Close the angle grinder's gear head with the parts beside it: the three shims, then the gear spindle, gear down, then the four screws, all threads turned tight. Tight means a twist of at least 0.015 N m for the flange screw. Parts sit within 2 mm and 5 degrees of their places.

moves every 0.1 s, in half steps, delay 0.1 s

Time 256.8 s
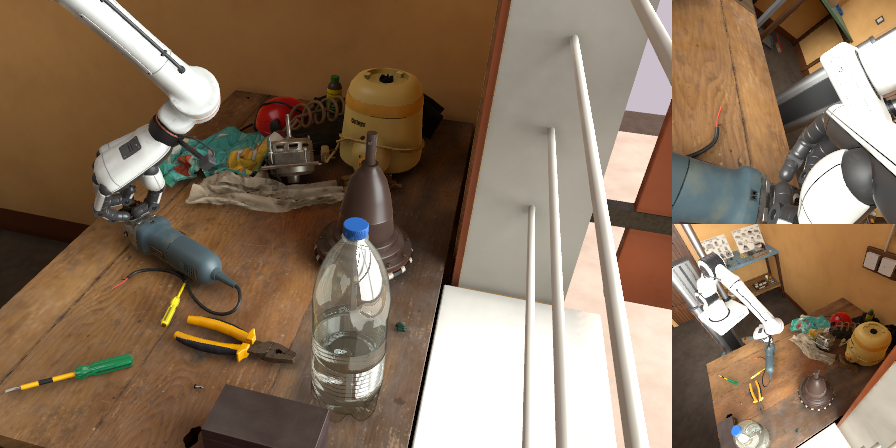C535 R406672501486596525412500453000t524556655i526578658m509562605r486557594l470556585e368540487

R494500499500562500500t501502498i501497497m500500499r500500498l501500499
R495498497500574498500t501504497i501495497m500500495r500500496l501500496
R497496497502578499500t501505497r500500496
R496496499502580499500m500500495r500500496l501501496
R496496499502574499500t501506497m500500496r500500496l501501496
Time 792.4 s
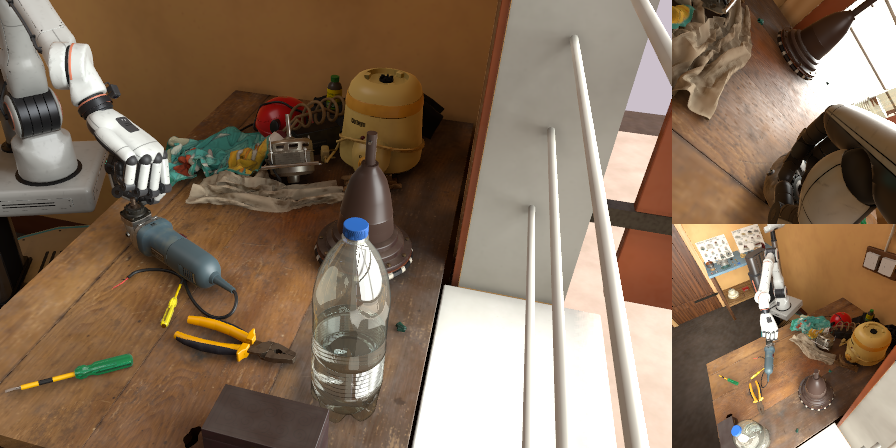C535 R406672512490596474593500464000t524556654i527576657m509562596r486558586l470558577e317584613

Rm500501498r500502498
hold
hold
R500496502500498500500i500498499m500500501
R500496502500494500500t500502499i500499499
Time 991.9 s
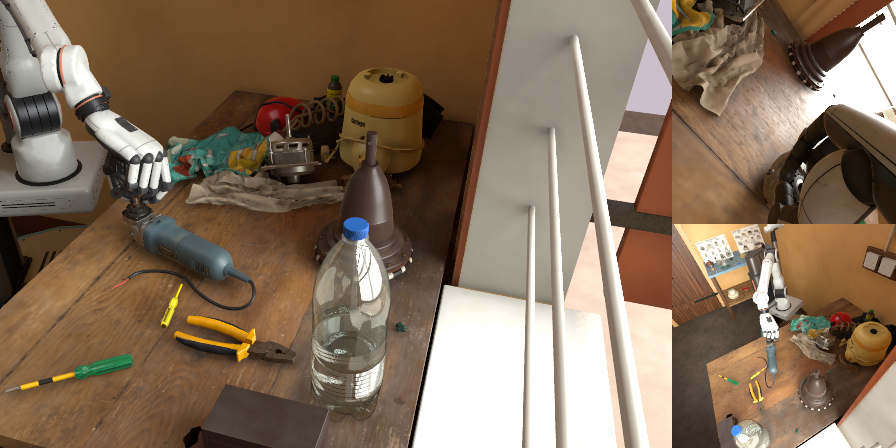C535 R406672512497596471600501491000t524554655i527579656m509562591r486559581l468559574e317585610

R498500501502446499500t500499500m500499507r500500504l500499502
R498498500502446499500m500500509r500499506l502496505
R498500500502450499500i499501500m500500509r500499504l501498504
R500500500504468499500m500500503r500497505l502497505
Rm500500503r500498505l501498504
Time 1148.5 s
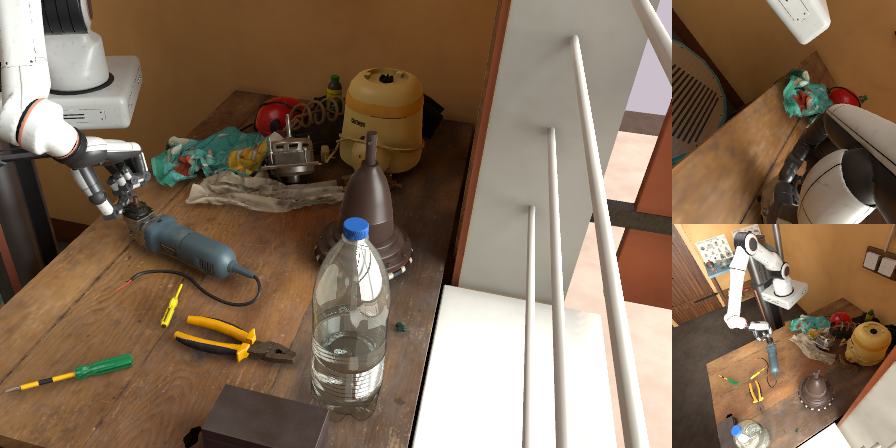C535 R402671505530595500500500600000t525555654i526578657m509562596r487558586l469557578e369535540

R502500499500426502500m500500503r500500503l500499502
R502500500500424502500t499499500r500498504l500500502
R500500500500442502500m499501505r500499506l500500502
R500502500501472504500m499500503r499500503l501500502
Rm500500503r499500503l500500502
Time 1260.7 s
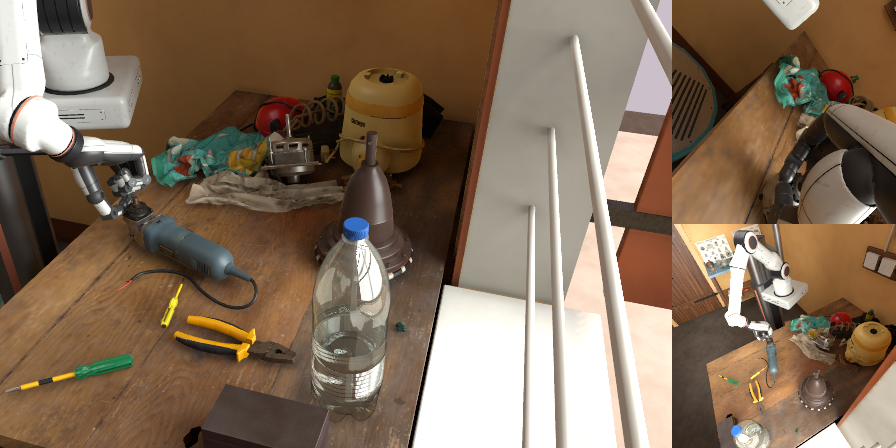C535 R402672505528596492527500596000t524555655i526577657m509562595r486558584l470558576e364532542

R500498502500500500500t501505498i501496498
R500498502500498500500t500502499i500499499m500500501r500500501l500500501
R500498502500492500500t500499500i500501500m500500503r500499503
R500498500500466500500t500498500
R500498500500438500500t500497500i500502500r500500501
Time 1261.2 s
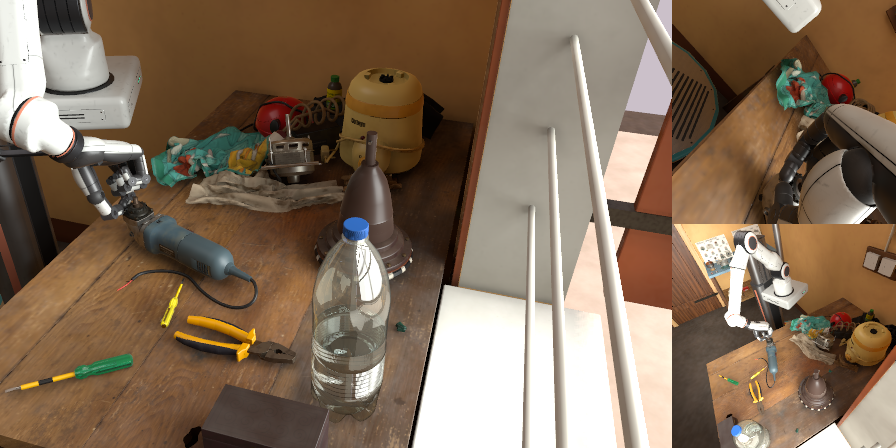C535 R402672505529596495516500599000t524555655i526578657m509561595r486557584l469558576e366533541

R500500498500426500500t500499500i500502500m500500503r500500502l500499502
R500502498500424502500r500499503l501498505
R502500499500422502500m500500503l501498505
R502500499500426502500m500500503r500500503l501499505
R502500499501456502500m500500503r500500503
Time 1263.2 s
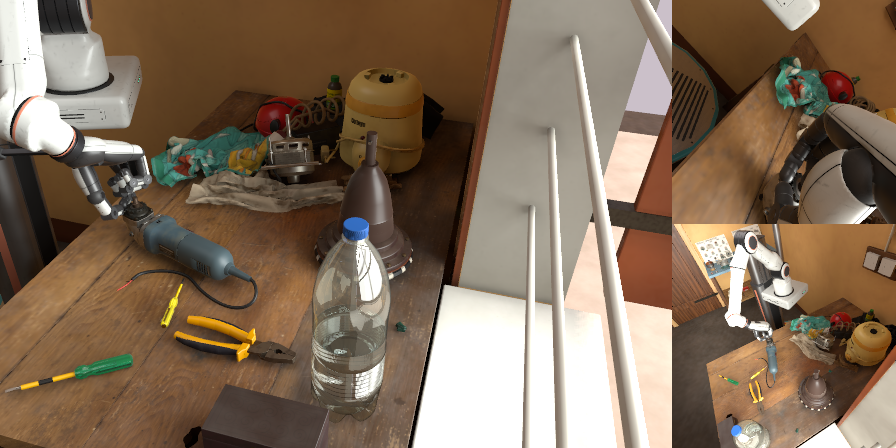C535 R402672505527596492527500596000t524555655i526577656m509561596r486557585l470558577e365532542

Rm500500496r500501496l500501497
Rt501505498i501496498
R500498502500498500500t500502499i500499499m500500501r500500501l500500501
R500498502500490500500t500499500i500501500m500500503r500499503
R500498500500464500500t500498500
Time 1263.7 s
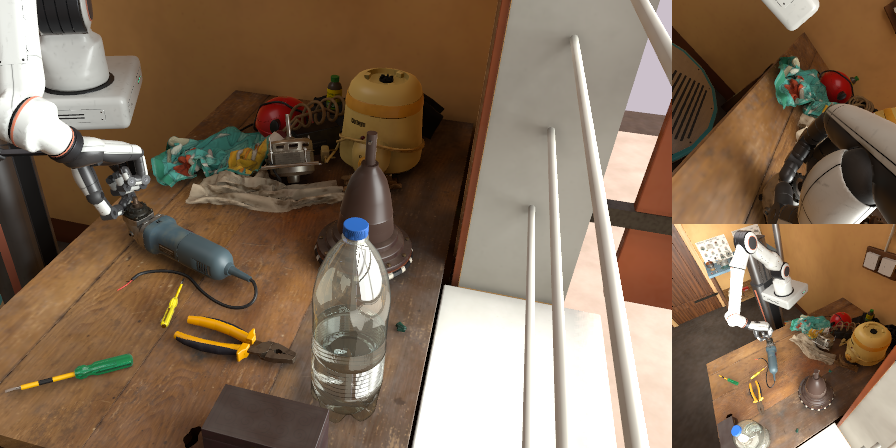C535 R402672505528596493524499597000t524555655i526577656m509561594r486558584l469558576e365533542

R500498498498438500500i500502500r500500501
R500500498500426500500m500500503r500500503l501498503
R500502498500422502500r500501505l501498505
R502502499500422502500i500501500m500500503r500500506l501498505
R502500499500428502500m500500503r499501504l501498504
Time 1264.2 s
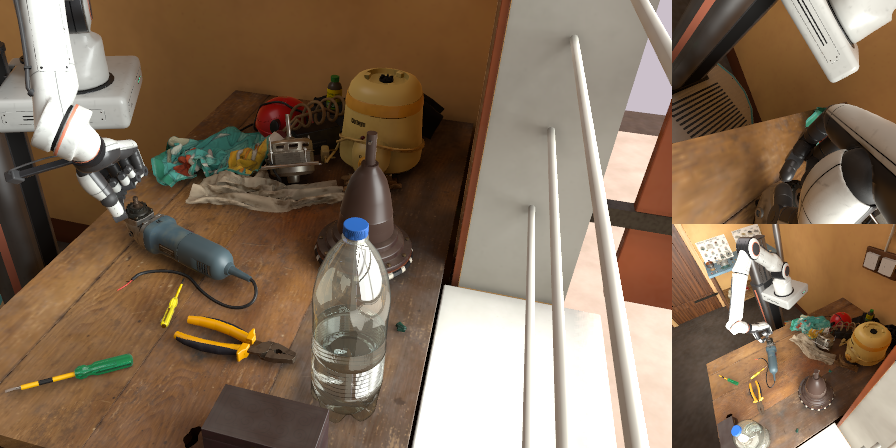C535 R402672505527595512459501591000t524553655i526580657m509561597r486557590l470556581e375538539

R502500500501456502500m500500503r500500503l500500503
R502498500500484502500m500500503r500500503l500500502
Rm500500503
R500498502500500502500m499500503l500500501
Rm499500503
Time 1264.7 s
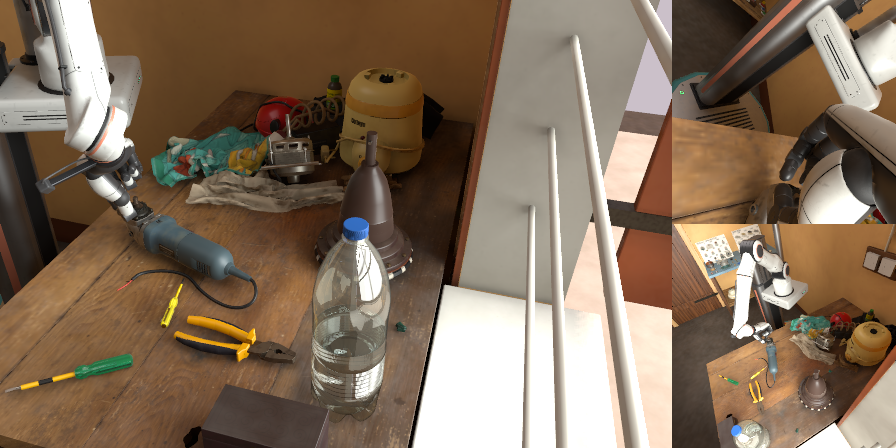C535 R402672505524596517441500581000t524553655i526580657m509561602r486557594l470556584e379540539

Rm500501503
Rt500503500i500497500
R500500502500502500500t500505500i500495500
R500500502500510500500t500505500i500495500
R499498504500534500500t500500499i500500499
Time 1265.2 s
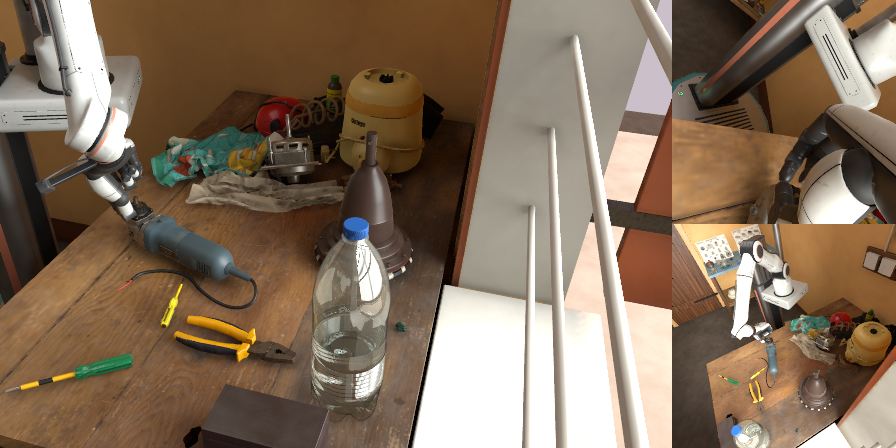C535 R402672505524596516444500583000t524556655i526578657m509562605r486557594l469556585e378540539

R499500506498562500500t501502498i501497498m500500499r500500498l501500499
R499500506498576500500t501504497i501495497m500500496r500500496l501501496
R499498506500576498500t501505497i501494497m500499495r500500496
R499498504500576498500m500500495r500500496l501501496
R499498504500572498500m500500495r500500496l501501497
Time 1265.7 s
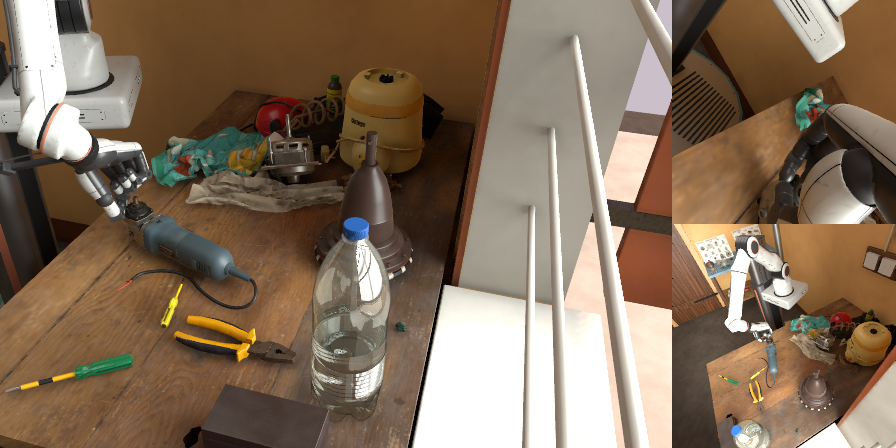C535 R402672505528596498507500600000t525555654i526577656m509561600r486557589l470557580e368535540

R499496504499546498500m500500496r500500496l500501497
Ri501495498m500500496r500501496l500501497
Rm500500496r500501496l500501497
Rt500505498i500496498m500500496r499501496l500501497
Rt500503499i500498499
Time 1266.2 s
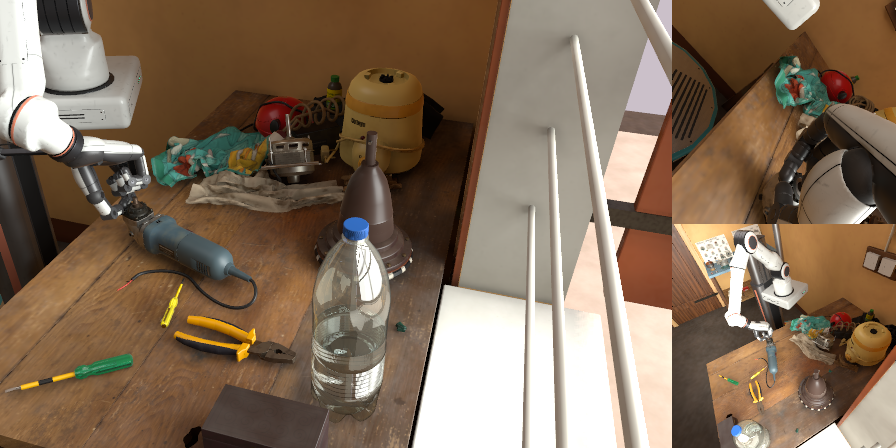C535 R402672505528596492527500596000t525555654i526577656m510562593r486558583l470559575e364532542

R500498502500498500500t500501500i500499500m500500501r500500501l500500501
R500498502500492500500t500499500i500501500m500500503r501500503
R500500502500466500500t500498500
R500500500500438500500i500502500r500500501
R500500498500424500500m500500503r499499503l501498503
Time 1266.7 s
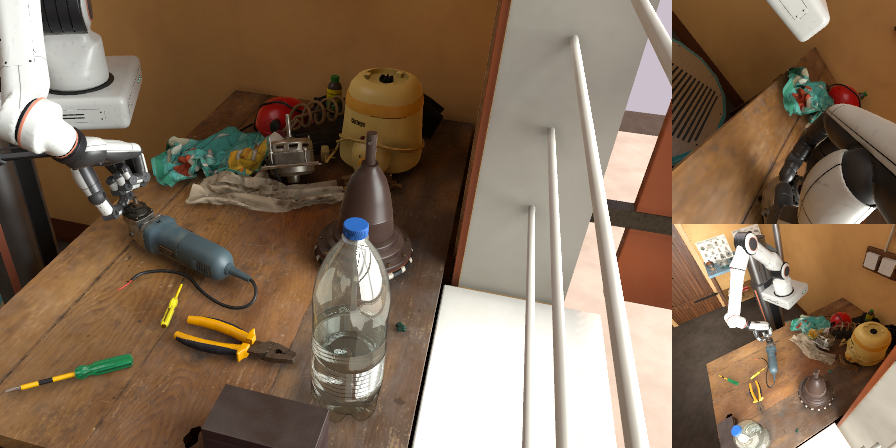C535 R402672505530596499502500600000t524554655i526579657m510561595r487558585l469559576e368535540

R500500498500420502500i500501500r499500504l501497504
R502500499501422502500m500500503r499501505l500498505
R502500499501428502500m499500503r500501504l500499505
R502500499500454502500m499500503r500500503l500500503
R502500500m500500503r500499502l501500502
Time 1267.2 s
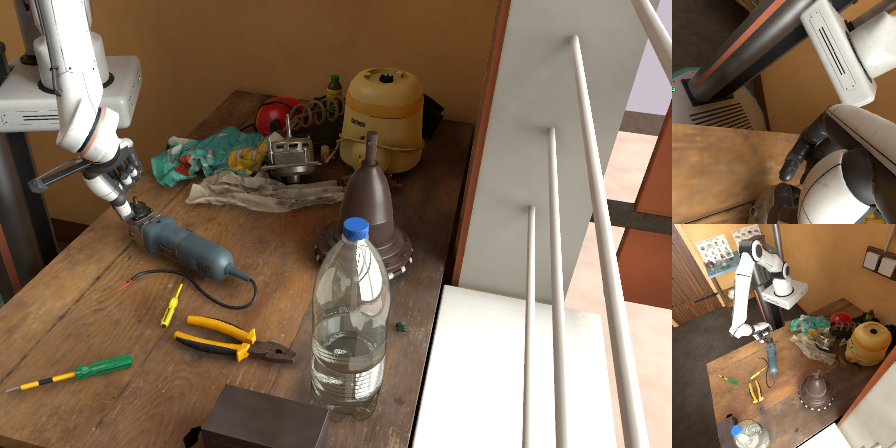C535 R402672505524595517442500581000t524554655i526580657m509561600r486558591l469556583e378540539

R500500502500498502500m500500503r500499502
Rm500500503r500499502
Rt500503500i500497500m500501504l500500501
R500498502500502500500t500505500i500495500
R500498502500508500500i500495500
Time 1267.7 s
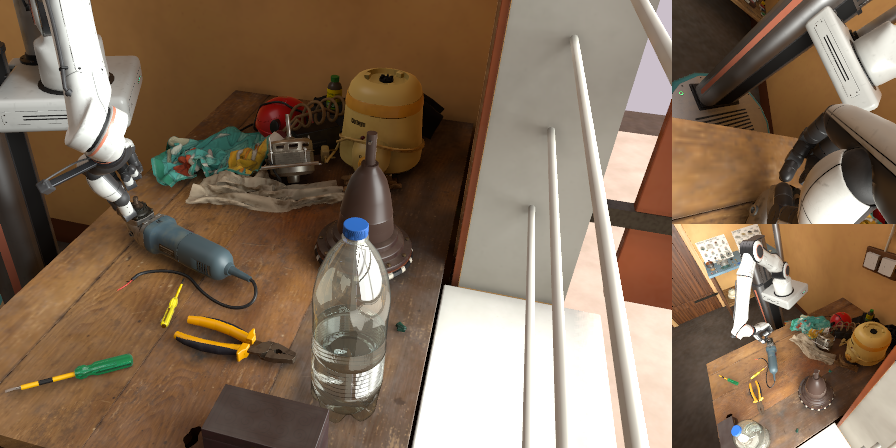C535 R402672505524596517441500581000t524556655i526578657m509561605r486557594l470556585e379540539

R499498504500534502500t500500499i500499499
R499500506498562500500t501503497i501497497m500500499r500500498l501500498
R499500506498574500500t501505497i501495496m500499495r500500496l501500496
R499498504500578500500r500500496
R499498504500578498500m500500495r500500496l501501496
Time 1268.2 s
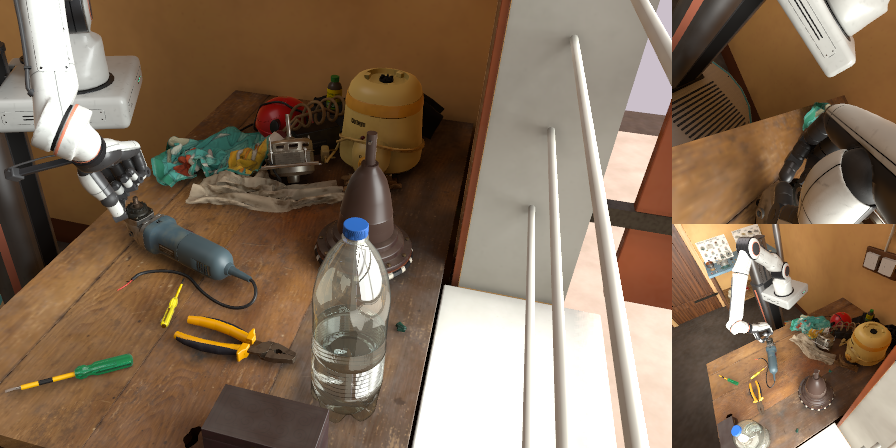C535 R402672505528596502492500600000t524555655i526577656m509561601r486557590l470556581e370536539

R499498504499574498500t501506497m500500495r500500496l501501496
R499498504499546498500r500501496
Rm500500496r500501496l500501497
R498498501500502498500m500500496r500501496l500501497
hold
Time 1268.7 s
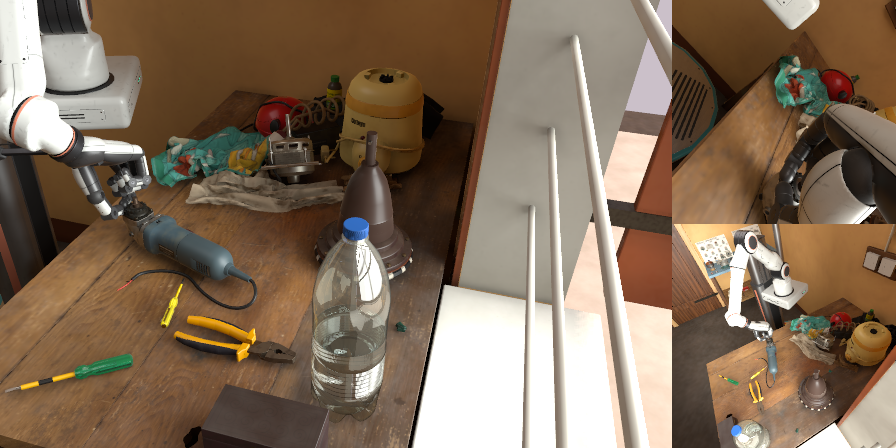C535 R402672504528596492527500596000t524555655i526577656m510561594r486558584l470558576e364532542

Rt501504498i501496499m500500498r500501498l500500498
R500498502500498500500t500501499i500499499m500500501r500500501l500500501
R500498502500490500500t500499500i500501500m500500502
R498498501500464500500t500498500i500502500
R498498500500436500500i500502500r500500501
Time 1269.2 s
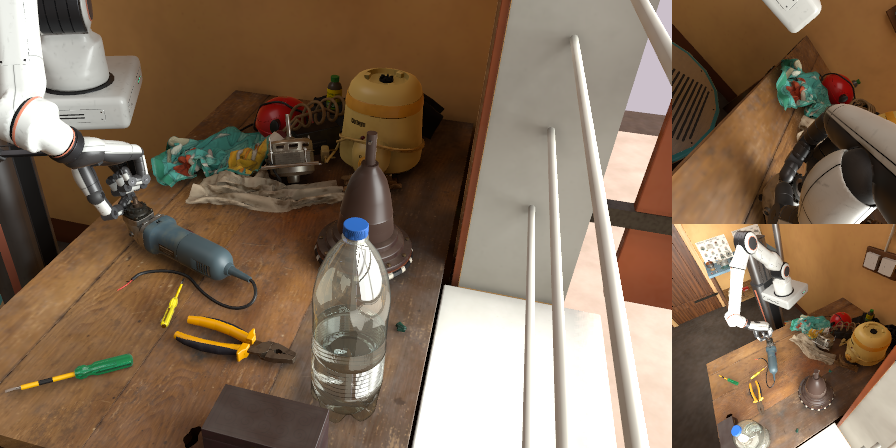C535 R402672505529596496515500599000t524554655i526578656m510561594r486558584l469558576e366533541

R500500498500424500500m500500503r500499503l500500502
R502502499500422500500m499500507r500498504l500499502
R502500499500422502500r500498504l500499502
R503500497500426502500i499501500m500501506r500500503l500500502
R502500499500454502500m500500503r500500503l500500502
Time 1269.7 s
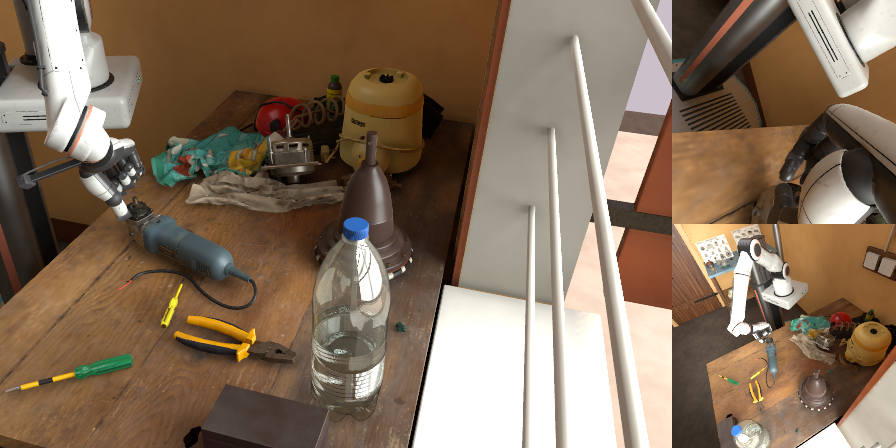C535 R401672505526595515447501585000t524553655i526580656m509561601r487556589l469557579e377539539

Rm500500503r500500503l500500502
R500500502500498502500m500501503l500500502
Ri500499500r499501502l500500502
Rt500503500i500497500r499501502l501499504
R501498502500502502500t500505500i500495500
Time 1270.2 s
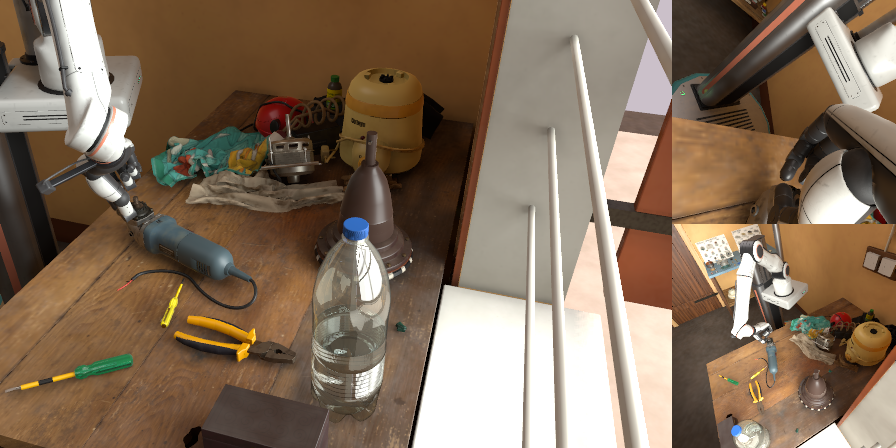C535 R402672505524596517440500580000t524554655i526580657m509562605r486556593l469556583e379540539

R500498502500508502500l501499502
R499498504500534500500t500500499i500499500
R499500506500564500500t501502498i501498498m499500499r500501499l500500499
R497500505498576500500t501504497i501496497m500500496r500500496l501500496
R499498506499578498500i501495497m500499495r500500496
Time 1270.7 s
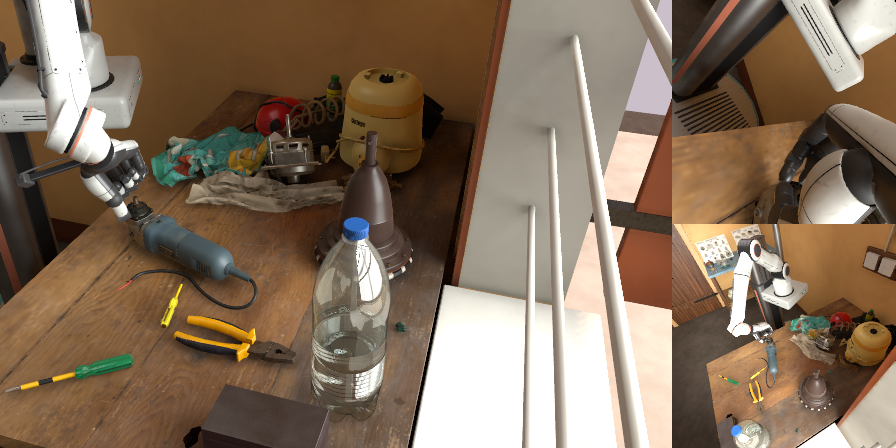C535 R402672505527596506477500597000t524556654i527578656m509562604r486557592l470556583e373537539

R499496506500580498500t501506497m500500495r500500496l501501496
R499496504500574498500m500500495r500500496l501501496
R499496504499546498500m500500496r500501496
Rm500500496r500501496l500501497
R500498502m500500496r500501496l500501497
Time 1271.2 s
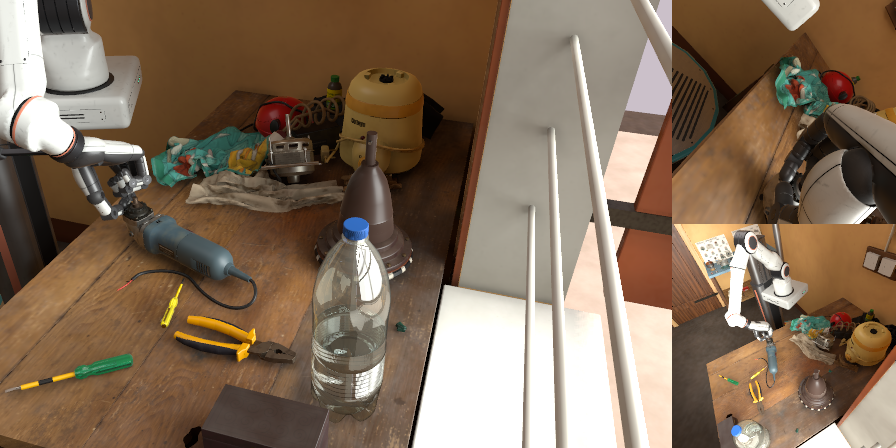C535 R402672505527596492527500596000t524556655i526577656m509562596r486557585l470557577e365532542

Rm500500496r500501496l500501497
Rt501505498i501496498
R500498502500498500500t500502499i500499499m500500501r500500501l500500501
R500498502500490500500t500499500i500501500m500500503r500499503
R500498500500464500500t500498500i500502500
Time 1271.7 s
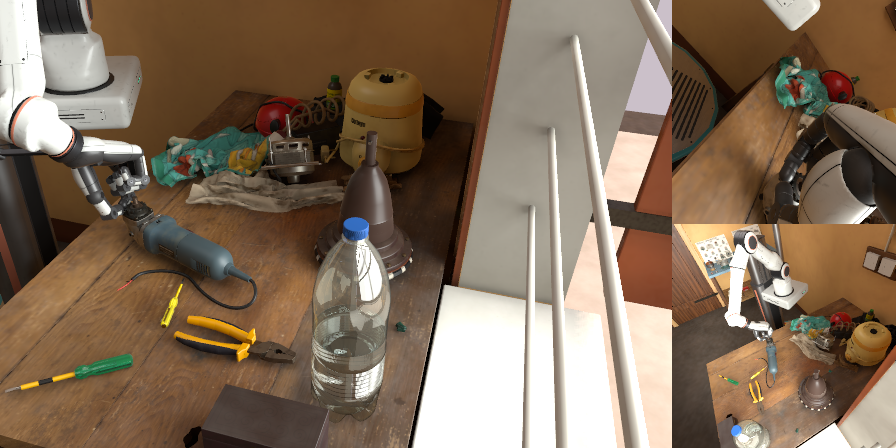C535 R402672505528596493524500597000t524556655i526578656m509562594r486558584l470558575e365532542

R500498500500438500500r500500501
R500500498500424500500m500500503r500500503l500499502
R500502498500420500500i499501500m500501505l501497504
R503500497501420502500m500501505r500500503l501498504
R502500499499426504500m500501505r500500503l501498504
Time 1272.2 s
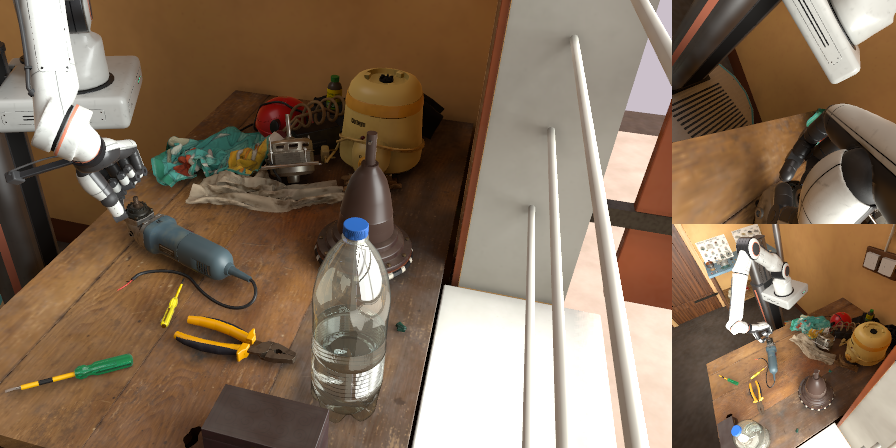C535 R402672505527595513457500590000t524554655i526580656m509562600r486557588l470555579e375539538

R502500500500454502500r500500503l500500503
R502500500500484502500m499500503r500500503l500500503
Rm499500503r500500503
R500498502r499500503l500500502
Rt500503500i500497500m500500502
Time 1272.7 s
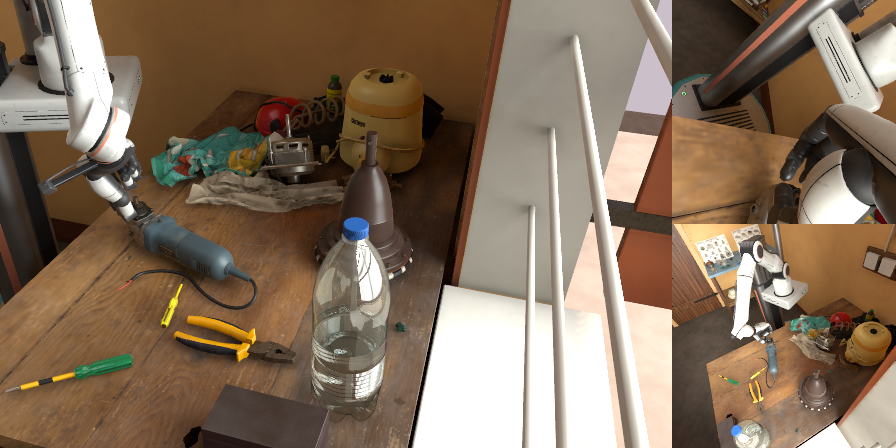C535 R402672505523596517440500580000t524554655i526581657m509562604r486557593l470555584e379540539

R500498502500502500500t500505500i501495500
R500500502500510500500
R499500504500536500500t500499500i501495500
R499498506500562500500t500501498i500498498m500500499
R499498506500576500500t501504497i500496497m500500496r500501496l501501497
